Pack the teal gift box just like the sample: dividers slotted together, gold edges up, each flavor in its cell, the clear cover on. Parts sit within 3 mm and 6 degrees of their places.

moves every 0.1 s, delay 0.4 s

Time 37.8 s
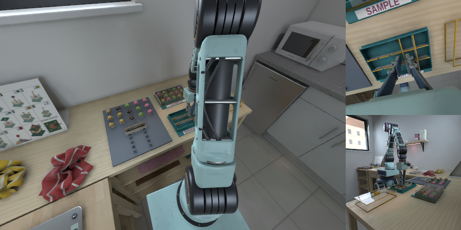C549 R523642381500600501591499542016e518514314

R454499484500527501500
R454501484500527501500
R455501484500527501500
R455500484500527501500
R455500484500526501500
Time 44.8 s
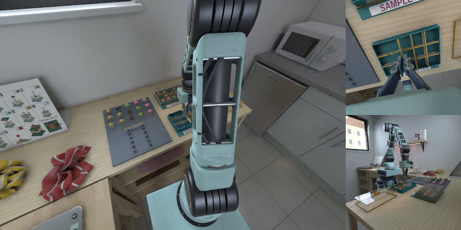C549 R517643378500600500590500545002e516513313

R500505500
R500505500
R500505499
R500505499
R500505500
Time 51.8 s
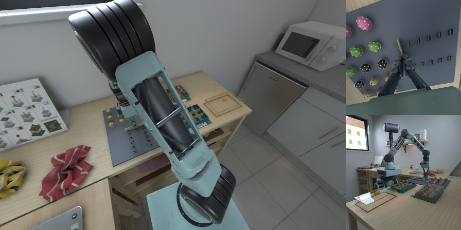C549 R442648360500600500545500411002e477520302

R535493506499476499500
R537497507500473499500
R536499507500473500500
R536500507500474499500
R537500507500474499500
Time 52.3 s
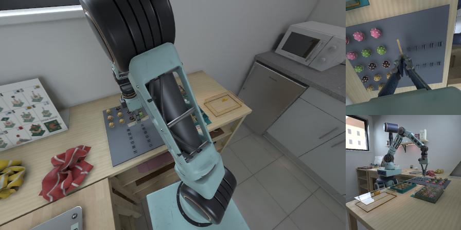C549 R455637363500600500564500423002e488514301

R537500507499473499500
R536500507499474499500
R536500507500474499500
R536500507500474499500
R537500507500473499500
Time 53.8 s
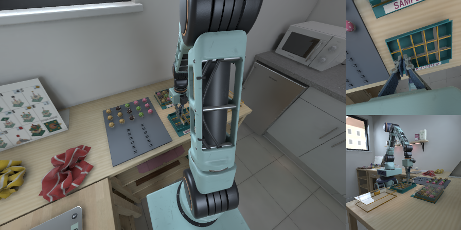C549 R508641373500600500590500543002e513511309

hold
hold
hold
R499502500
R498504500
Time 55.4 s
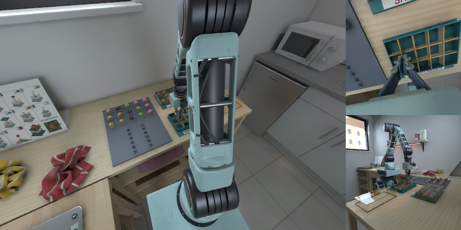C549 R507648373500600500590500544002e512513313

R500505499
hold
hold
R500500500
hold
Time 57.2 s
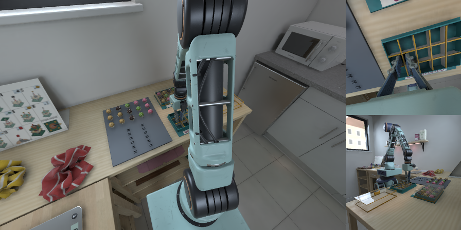C549 R507650373500600500590500544016e512514314

hold
hold
R500491500500501500518
R498481501
R488471504
R475469508
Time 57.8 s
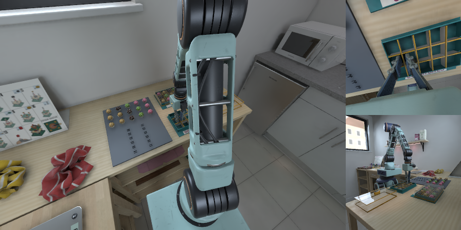C549 R507650373500600500590500544016e512514314

R460476514
R449487517
R444496519
R443500519
R445502518
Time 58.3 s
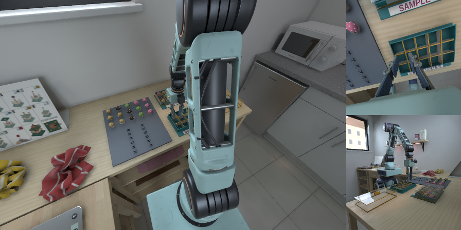C549 R497636377500600501590500543034e509511309

R450504517
R463508512500500501500
R477511508
R490510504
R497508501
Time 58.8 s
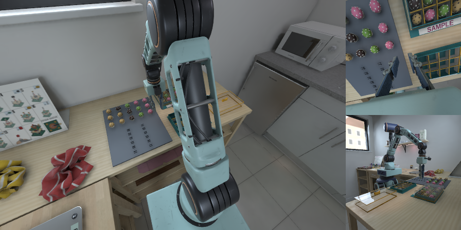C549 R469636385501600500590499544034e496520317

R500506500
R500503500
R500501500
hold
hold
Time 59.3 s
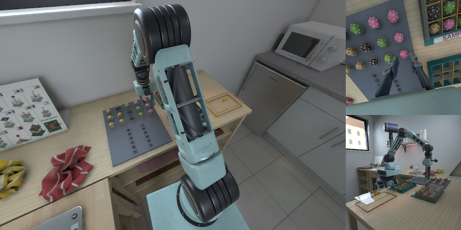C549 R461641388500600499590500543034e492524321

R501504503500499500500
R502509504501499500500
R502512503
R501511501
R500509500
R500506500
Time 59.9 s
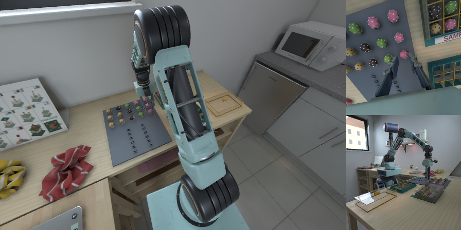C549 R461643389500600500590500544034e492525322

R500503500
hold
hold
R500500500500499500492
hold
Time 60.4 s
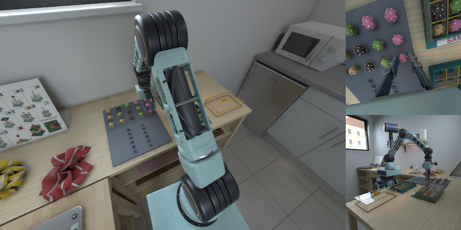C549 R461647389500600500590500544034e492526324

R500500500500500500500
hold
hold
hold
R500491500
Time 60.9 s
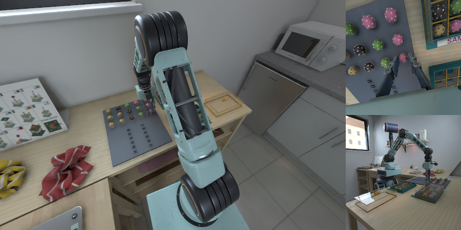C549 R461647390500600500589500545029e492526324

R502481499
R513472497
R527469493
R544477489
R555489486
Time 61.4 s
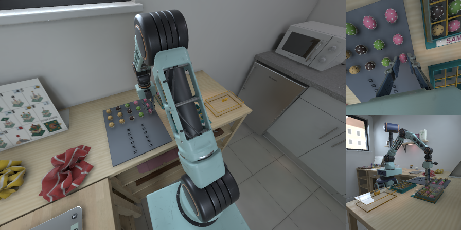C549 R462642389500600501589500545027e493525322

R558498485499501500500
R554503486
R540508489499500499500
R525511493
R512511497
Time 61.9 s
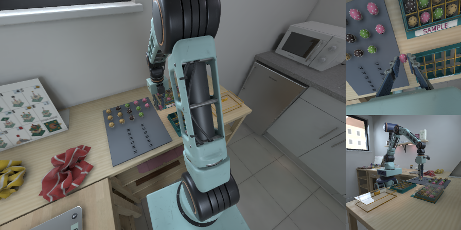C549 R488634383499600501590500544027e505514312

R504508499
R500505500
R500503500
R500502500
hold
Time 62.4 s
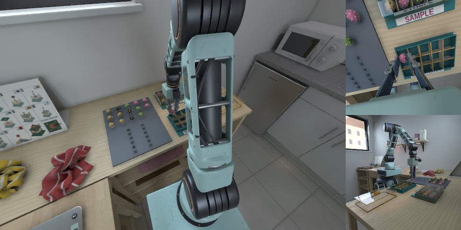C549 R498639380500600500590500544027e510513312

hold
hold
R500507500
R500513499
R500514499
R500510499
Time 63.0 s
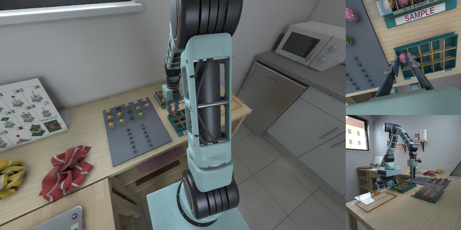C549 R498640380500600500590500544027e509514313

R500505500
hold
hold
R500500500500500500507
hold
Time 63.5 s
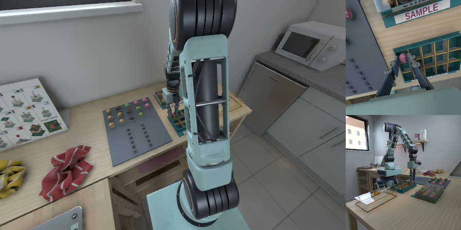C549 R498645380500600500590500544027e509516316

hold
hold
R500498500
R499490500
R495482499
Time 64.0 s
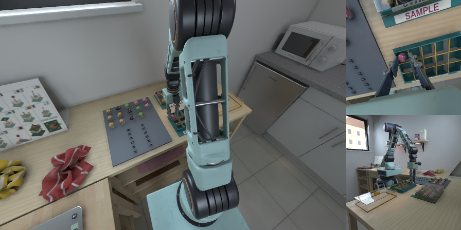C549 R498645380500600500590500544034e509516316

R481479498
R464480496
R450487494
R445495493
R441499493
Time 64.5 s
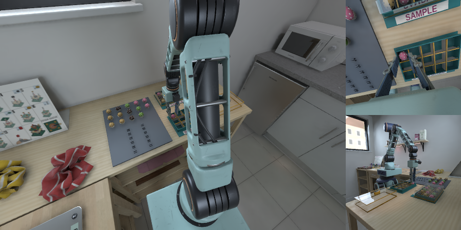C549 R496640379500600500590500544034e508514312

R441500493
R441500492
R442501492
R442501493
R442501493501500501500
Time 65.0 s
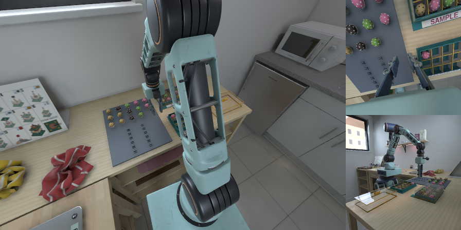C549 R468635376501600500590499544034e497515311

R444502493
R450504493
R461508495
R476511497
R490510499
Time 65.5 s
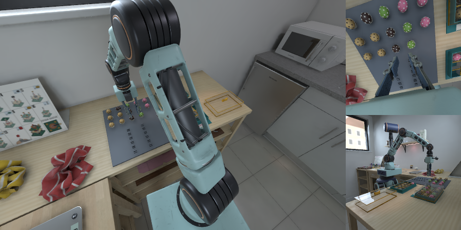C549 R436635371501600500590499544034e482523312

R497508500
R500504500
R501503500
hold
hold
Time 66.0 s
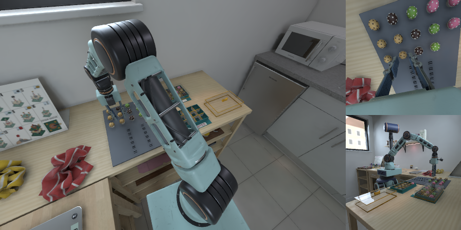C549 R421640369501600500590499544034e475528314

hold
R500507500
R500514499500499501500
R500516499
R500511500500500500500
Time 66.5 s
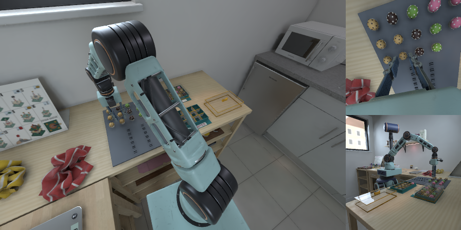C549 R421641369500600500590500544034e475528314

R500505500
hold
R501500500
hold
R500500500500500500492
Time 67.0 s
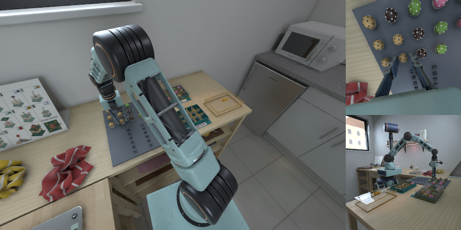C549 R421647369500600500589500545034e474531316

hold
hold
hold
hold
hold
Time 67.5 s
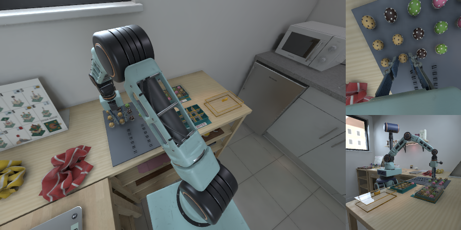C549 R421647369500600500589500545031e474531316

R500492500
R502483501
R511474502
R523470504
R540476507
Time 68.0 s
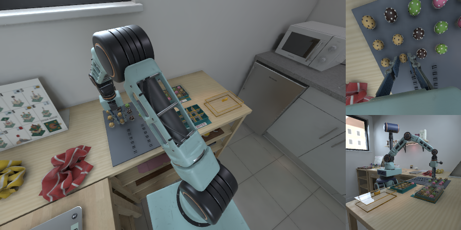C549 R421646369500600500589500545027e474530315

R552488509
R558496511
R560499510
R559500510
R558500510
